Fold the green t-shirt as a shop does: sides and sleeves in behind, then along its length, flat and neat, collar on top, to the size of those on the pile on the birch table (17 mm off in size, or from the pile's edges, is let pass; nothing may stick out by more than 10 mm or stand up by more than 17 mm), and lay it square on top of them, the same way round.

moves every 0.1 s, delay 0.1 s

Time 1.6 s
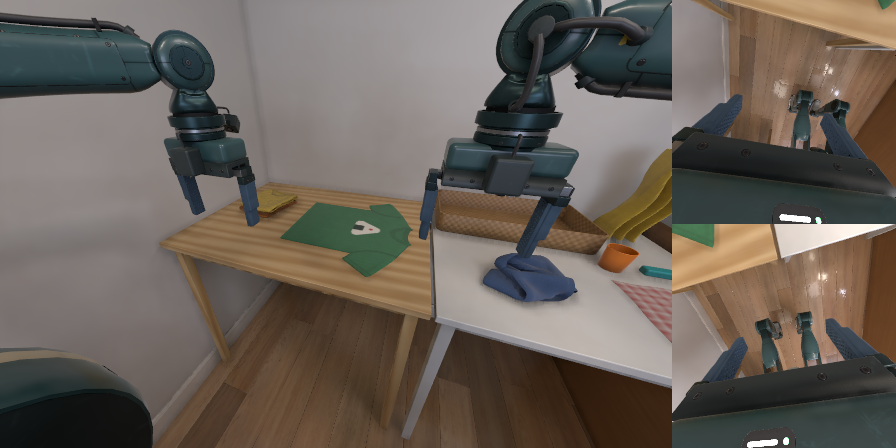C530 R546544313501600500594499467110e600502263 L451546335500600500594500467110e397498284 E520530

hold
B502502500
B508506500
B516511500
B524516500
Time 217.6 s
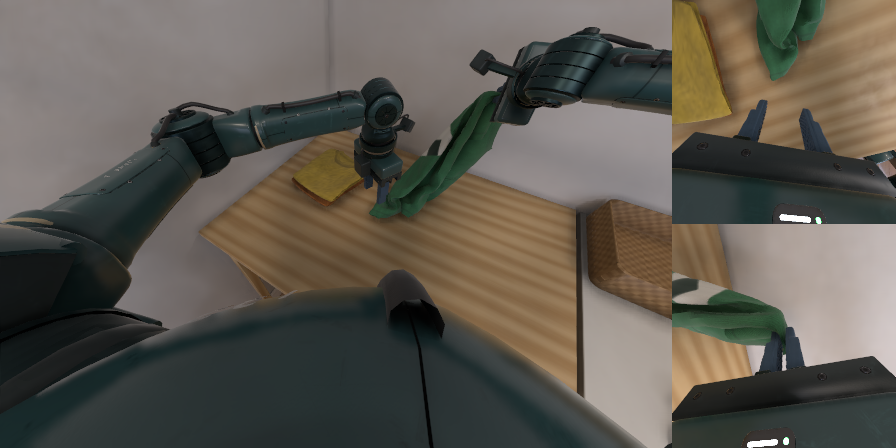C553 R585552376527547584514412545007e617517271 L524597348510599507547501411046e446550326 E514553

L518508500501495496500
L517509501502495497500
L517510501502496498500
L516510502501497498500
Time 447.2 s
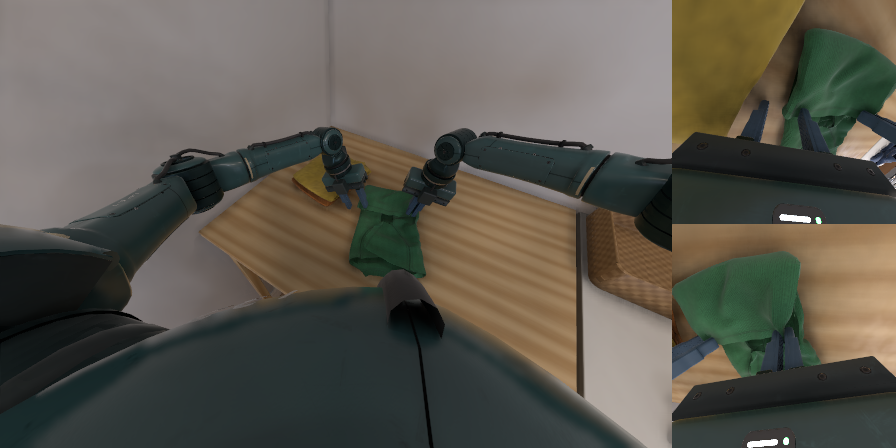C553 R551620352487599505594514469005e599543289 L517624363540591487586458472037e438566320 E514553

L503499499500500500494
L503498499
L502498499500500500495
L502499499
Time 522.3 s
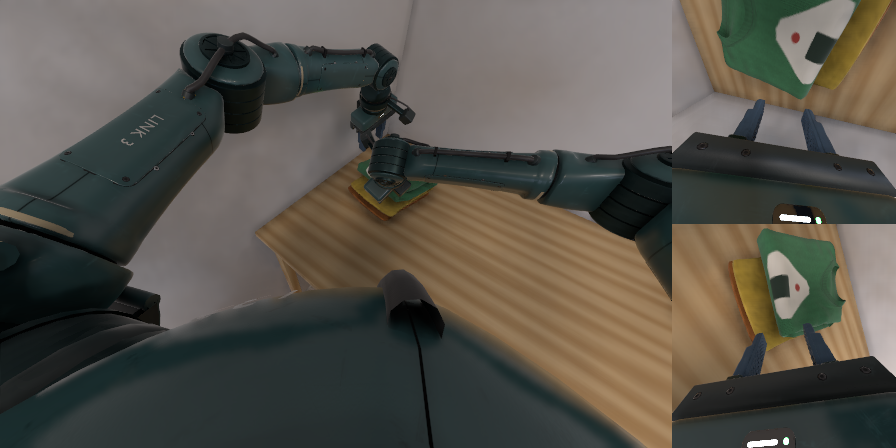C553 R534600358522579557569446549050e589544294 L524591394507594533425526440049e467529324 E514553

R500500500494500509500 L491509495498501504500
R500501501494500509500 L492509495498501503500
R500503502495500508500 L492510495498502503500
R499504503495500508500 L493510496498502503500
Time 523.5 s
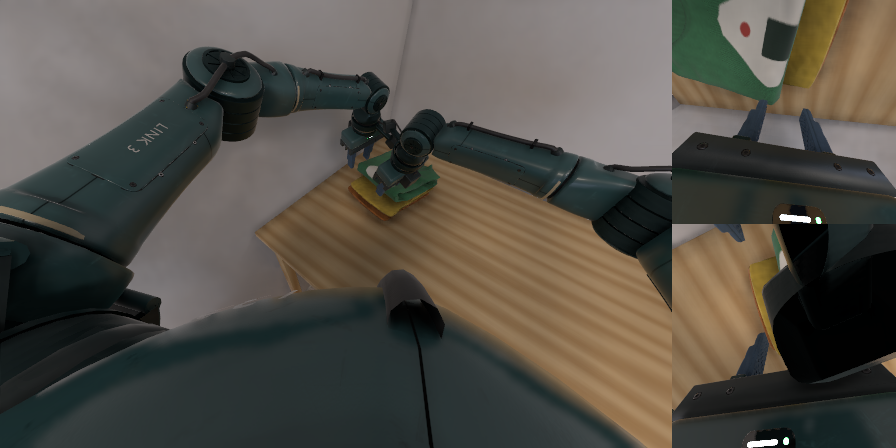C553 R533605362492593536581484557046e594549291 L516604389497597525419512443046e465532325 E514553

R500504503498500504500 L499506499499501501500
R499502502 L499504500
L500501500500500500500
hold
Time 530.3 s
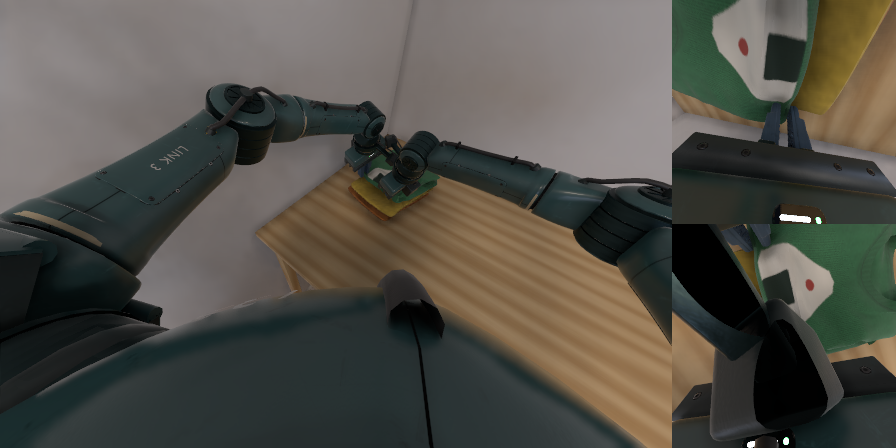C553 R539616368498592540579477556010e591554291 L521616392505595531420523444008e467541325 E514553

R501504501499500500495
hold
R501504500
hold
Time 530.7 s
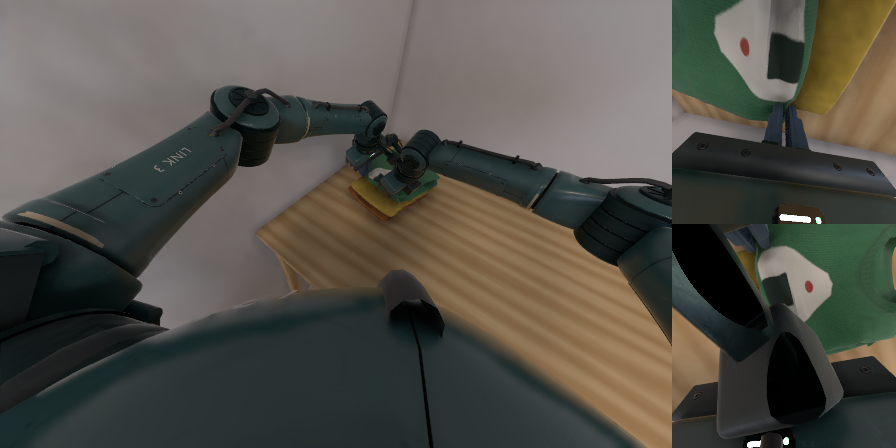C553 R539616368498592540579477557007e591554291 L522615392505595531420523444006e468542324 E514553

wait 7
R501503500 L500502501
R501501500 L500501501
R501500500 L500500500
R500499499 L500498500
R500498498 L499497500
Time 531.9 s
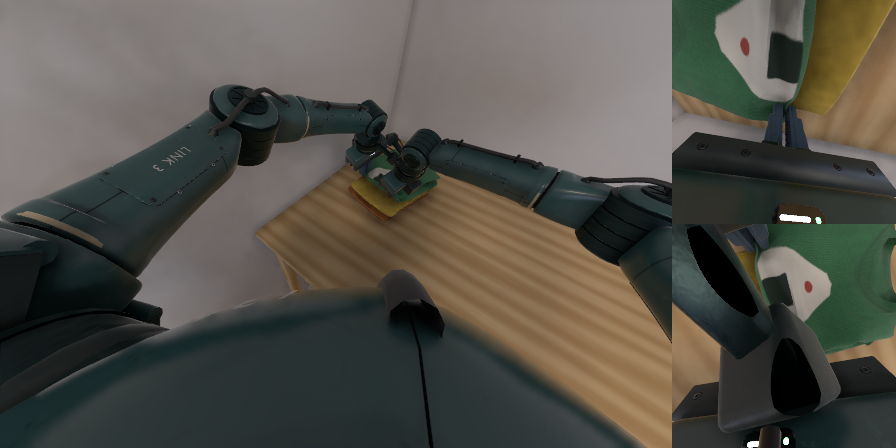C553 R539615368498592540579478557006e592553291 L522615392505595531420522444006e468541324 E514553

R500497498 L499497499
R499497498 L499497498
R498497498 L499497497
R499497497500499500500 L499497497500499500500
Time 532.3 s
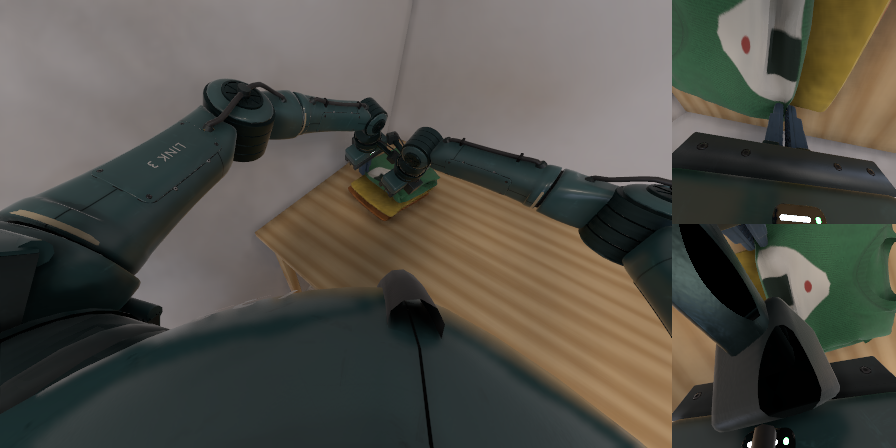C553 R539614367498592540579478556006e592553291 L521614391505595531420522444005e466540325 E514553

R499497496 L498498496499499500495
R499498496499499501500 L498498495499498501500
R499498496499498501500 L498497494
R500498494499498501500 L498498493500498501500
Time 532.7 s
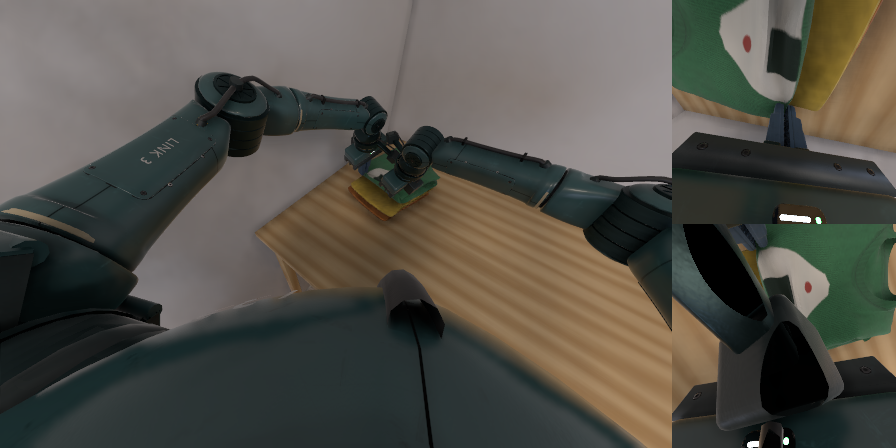C553 R539613365497592539579478558006e593552290 L521613389504595530421522442004e465538325 E514553

R499498494499498501500 L497499493499498501500
R499499495500498501500 L497499493499498500500
R499500495500498501500 L497499494499498500500
R499500495499498500500 L498500494499498501500
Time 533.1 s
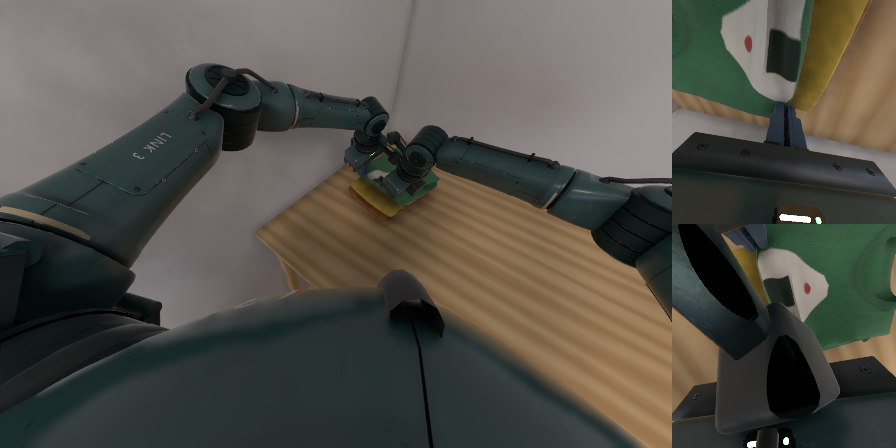C553 R539612363494592538577480560006e595552289 L519612386502595530423520440004e462536325 E514553

R498500496499498500500 L498500494
R498500496499498501500 L497501495500499501500
R498501496 L497501495500498501500
R498501496500499501500 L497501495
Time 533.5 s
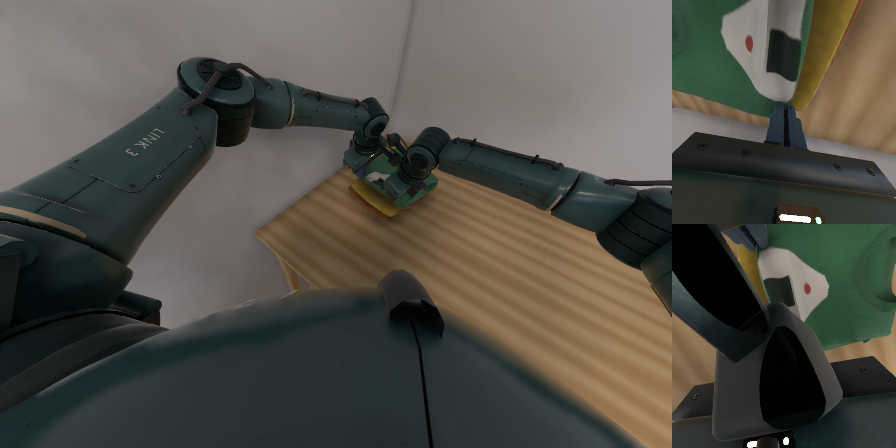C553 R538612361492593537576481563006e597553289 L518612384500596529424519438004e461535326 E514553

R498501496500498500500 L497501496499498500500
R499501497 L497501496
R499502497499499501500 L498501496499499501500
R499502497499499501500 L498501497500499501500
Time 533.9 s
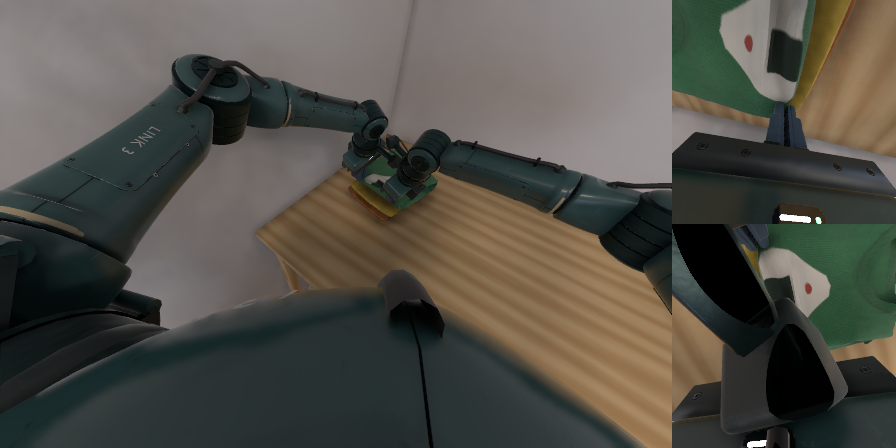C553 R537613360491593537574481564006e597553288 L517612382499596528425518436004e460534326 E514553

R499501497 L498502497
R499501498500499500500 L498501497500499500500
R499501498 L498501497
R499501499
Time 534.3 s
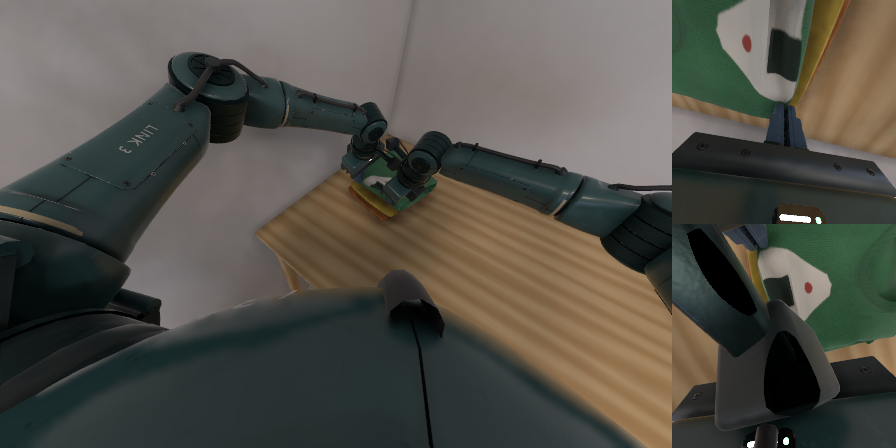C553 R537613358490593536574483565006e598553288 L516613380498596528426518435004e459533326 E514553

hold
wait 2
R499500500 L499500500
R498500500499500501500 L498500501499500501500
R498500501 L497500501
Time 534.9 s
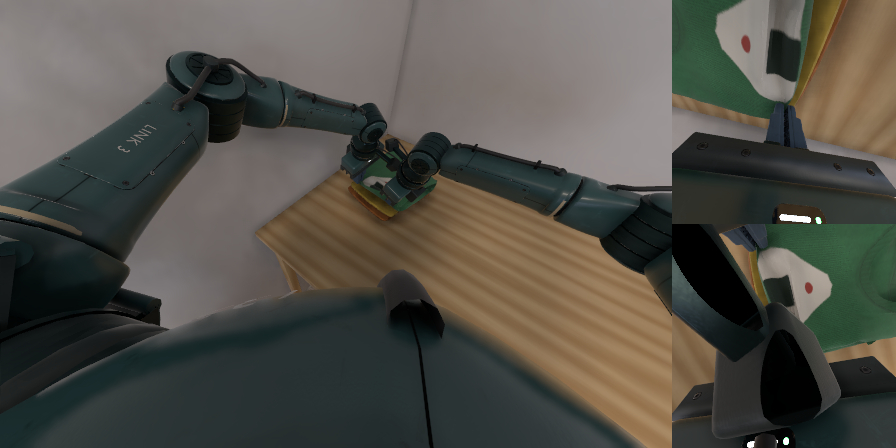C553 R537614358490593536574483565006e598553288 L516613380498596528426518435004e458533326 E514553

R498500501 L498500501
R497500500 L498500501499499501500e502498499
R497500500499500501500 L498500500e502497499
R498501500 L498502500
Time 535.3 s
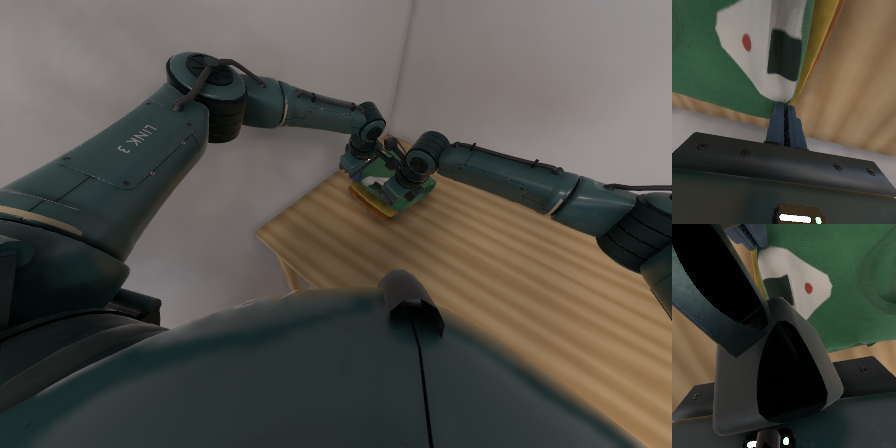C553 R535614358489593535574484566006e597554288 L515613380497596527426516434004e459534326 E514553

R499502500 L498502500500500501500
R499503500500499501500 L498502500499500501500
R499503500 L499503500
R499503500499500501500 L500504500
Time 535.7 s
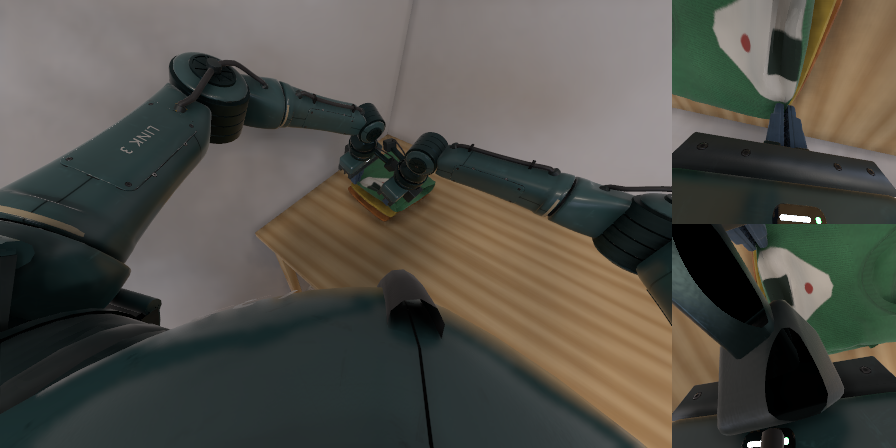C553 R535615358488593534574485566006e596554288 L514614380496596526426515434004e459534326 E514553

R499503500499500500507 L499503500500500501510
R499503499499500500500 L498502498499500501500
R498502498499500501508 L497502497498500501515
R497500498 L497501497499500502500
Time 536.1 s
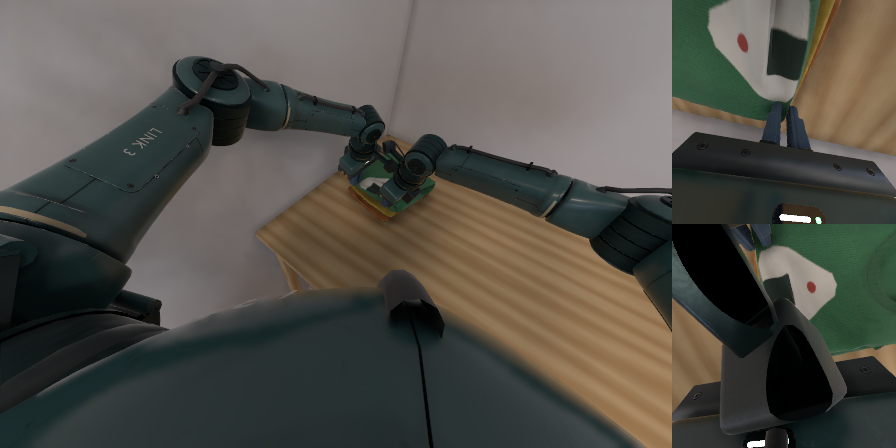C553 R534616358487593533574487566013e596555288 L514615380495597525426513434013e459535326 E514553

R497500498499500501508 L497500497499500502508
R497501497499500502500 L497500497
R497501497499500502508 L496500498499500501508
R497500497498500502500 L496501498499500501500
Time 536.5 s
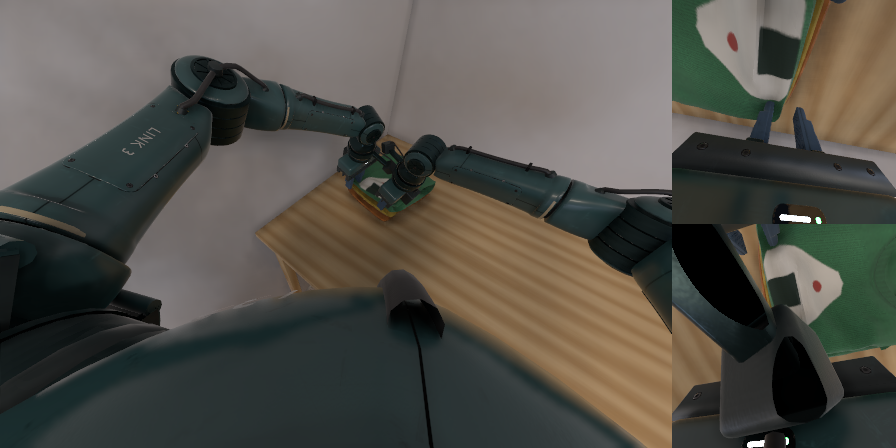C553 R533616357485594532574489566028e596556288 L512615378493597524426511434028e459534326 E514553

R496500497498500501508 L497501497498500501508
R496501497499500501500 L496500497498500502500
R497501497499500501500 L496500497
R499500498499500501500
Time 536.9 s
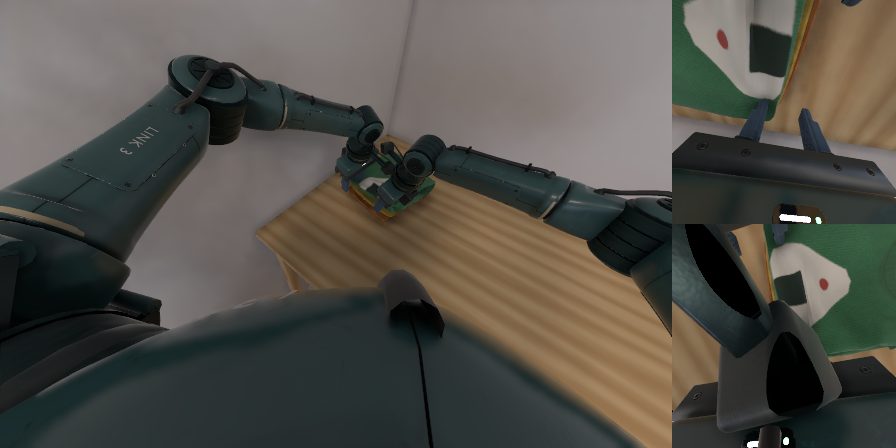C553 R531616356483594530574492567044e596556288 L511616377491597521426508434044e458534326 E514553

R499500499
hold
hold
R500498500 L500498500
R500496500 L500496500
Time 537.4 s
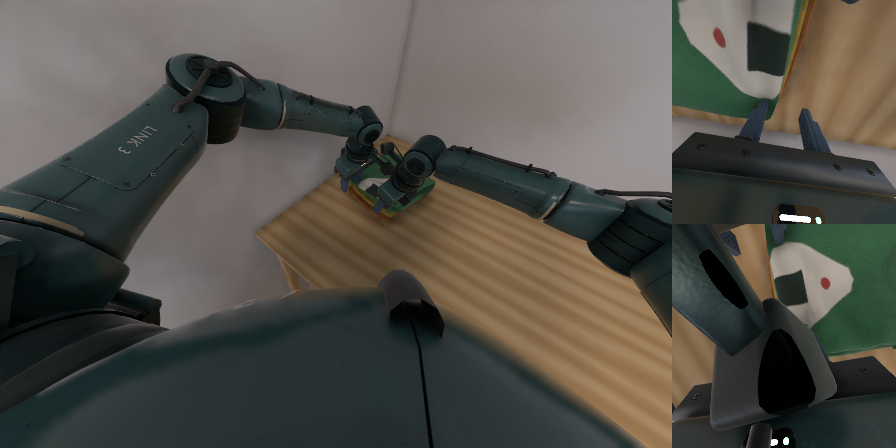C553 R531616355483594529574493567044e596556288 L510616377491597521426507434044e458534326 E514553

R500494500 L500494500
R500494501 L500493500
R500492501 L501493501
R500491501500500500503 L501492501
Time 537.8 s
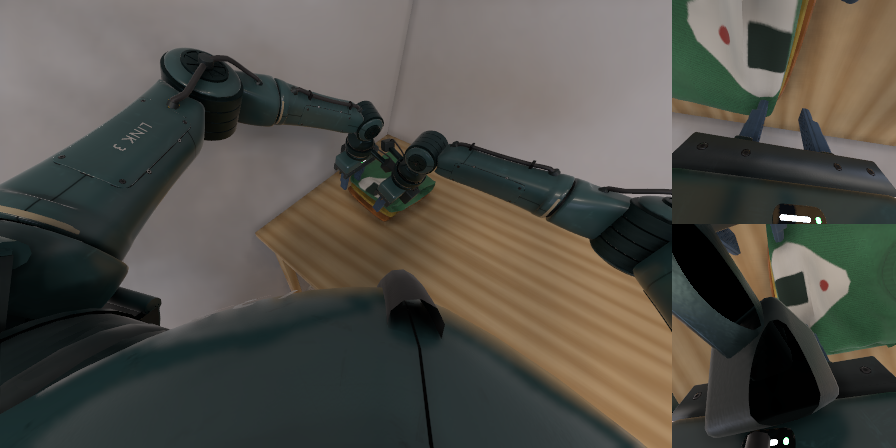C553 R531614355483594529574493567044e596555288 L510613377491597521426507434044e457533326 E514553

R501490501500500500503 L501491501
R501490501 L501490501500500500504
R501490501 L501489501
R502489501500500500510 L501488501500500500511e501491499
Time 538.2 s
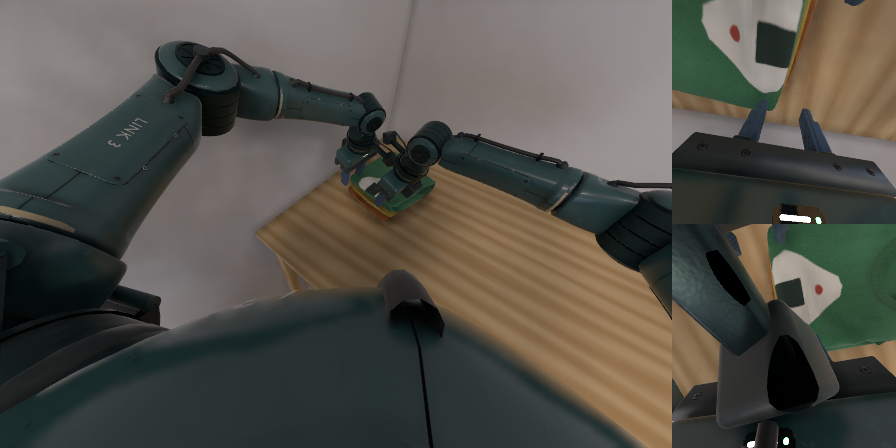C553 R531609356482594529574493567047e597553288 L511609377491597521426507434048e457531326 E514553

R504487501499500499500e501491502 L503488502501500499500
R506486502499500498514e501489502 L506487504501500498510
R509486503499500498500e502490501 L508486505501499498500
R513485503499500498510e504489500 L510486507502499498511
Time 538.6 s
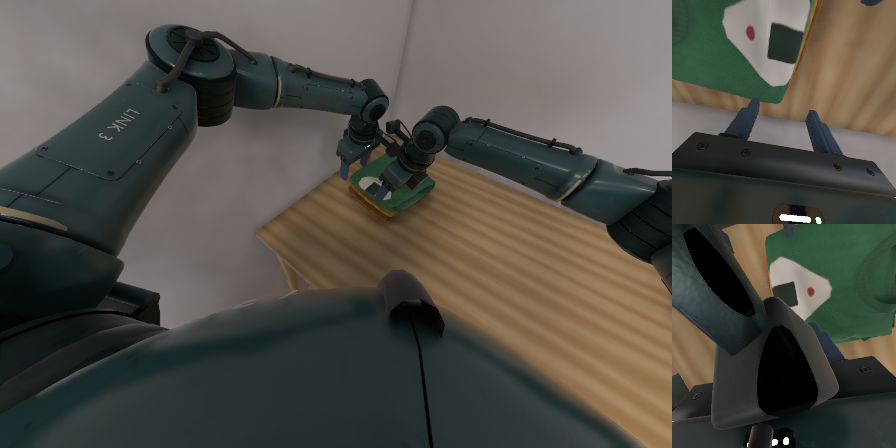C553 R533603356484595528574492567066e597549289 L512603379492597522426509433066e457527326 E514553

R515485503498500499500 L512486509502500498500
R517485504498500499511 L513485509501500497510
R517485504499499498500 L513485509501500497500
R517485504499499498508 L512486509502500498507
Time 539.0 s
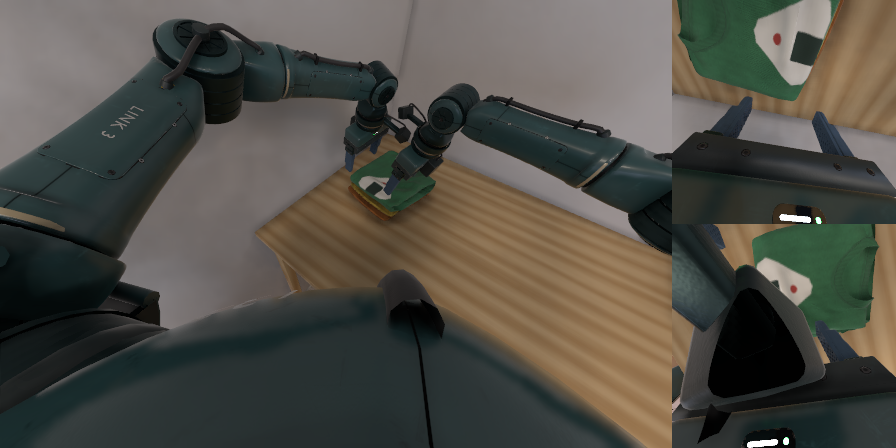C553 R540596358486596526574492567086e599545288 L518596382496597524427514433085e461526325 E514553

R516486504498500498500 L512486508502499497500
R514486503498500498504 L512486508502499497504
R512487503498500498500 L510486507503500497500
R513488503498500498504 L510487506503500496504
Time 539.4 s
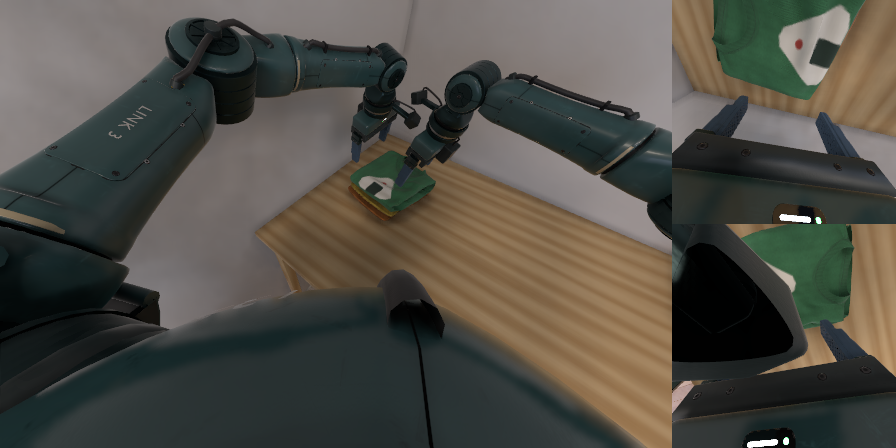C553 R547590360489597523573492568096e601541288 L523590386499596527428518433096e465526324 E514553

R512489503498500498500 L510487506502500496500
R512490502498500497503 L509488506502500496503
R511490502498500498500 L509488505502500496500
R511490502498501498503 L508488506502500497503
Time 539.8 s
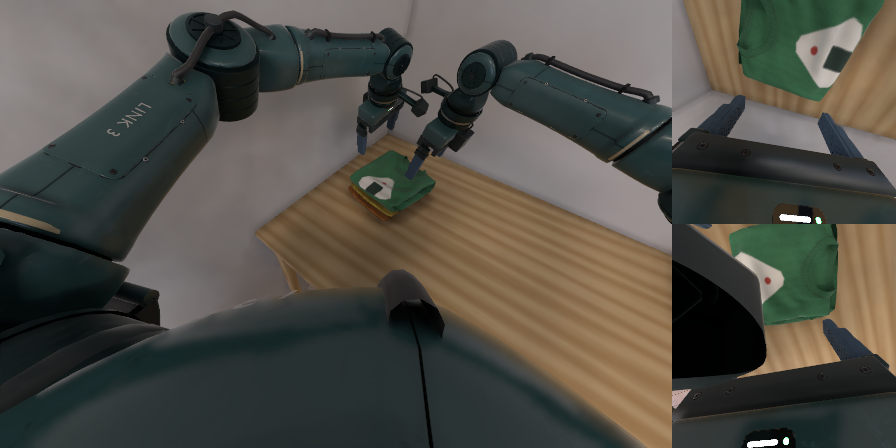C553 R552585361493598520573491568103e600538288 L527584388505595531429525434103e466524324 E514553

R510491502498501498500 L508489505502501497500e505494498
R509493502498500499500 L508491504502500497503
R509493501498500499500 L506491504502500497500
R508494501499500498504 L506492503502500497500
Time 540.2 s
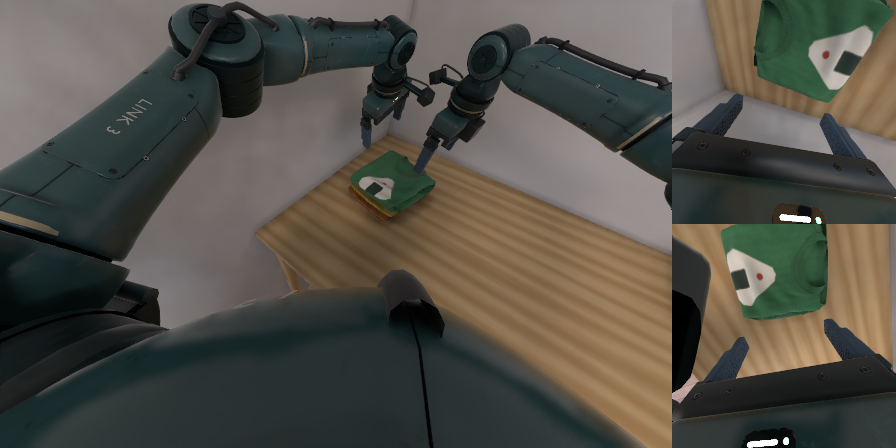C553 R557582362495598517573492568106e600536289 L530580390510594533430530435109e468523323 E514553

R507495502499500498500 L505493503
R505496501 L504495503501500499500
R503498500 L503498502
R501499500 L501499500
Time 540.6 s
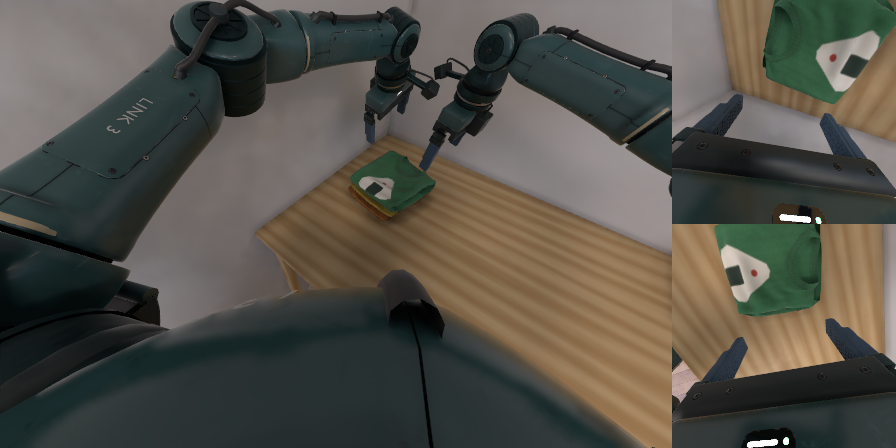C553 R559579362497599516573491568110e599534289 L532577392512593535431533436109e469522322 E514553

hold
hold
B500500499
B501499489
B504497472
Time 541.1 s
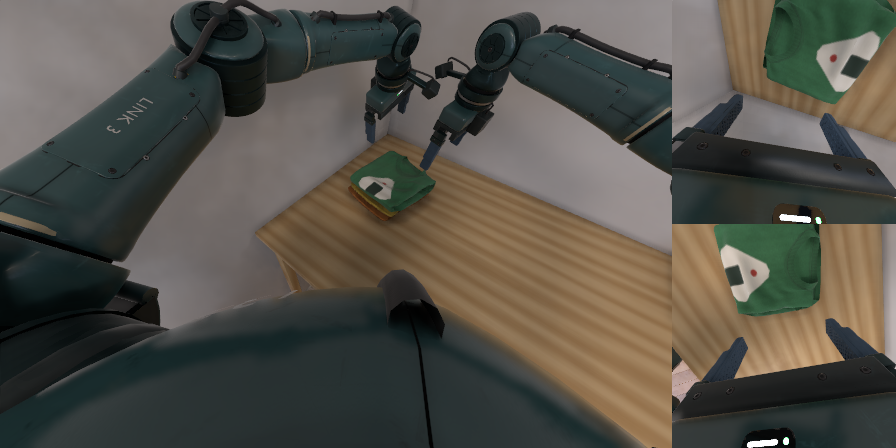C553 R559579362497599516573491568110e600534289 L532577392512593535431533436109e470522322 E514553

B506495455
L502501500500500500500 B507494446
B507494445
B506495454
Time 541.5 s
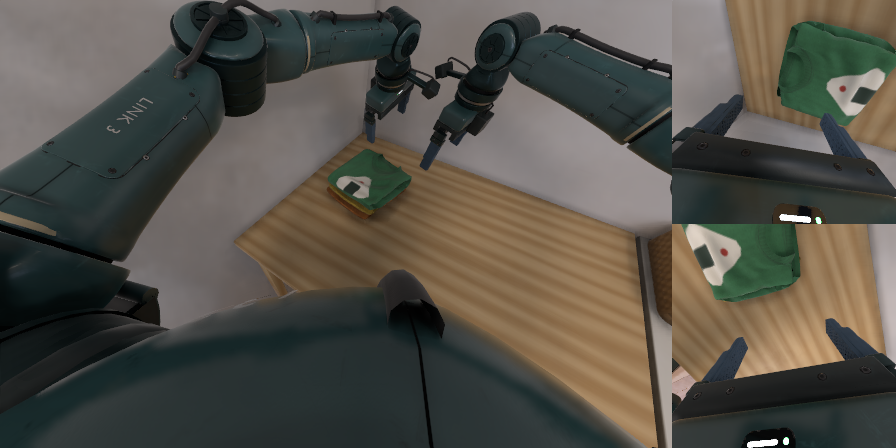C553 R559579362497599516573491568110e600534289 L532577392512593535431533436109e469522322 E514553

B504497471
hold
hold
R498500502501499500500 L497500501 B500500500
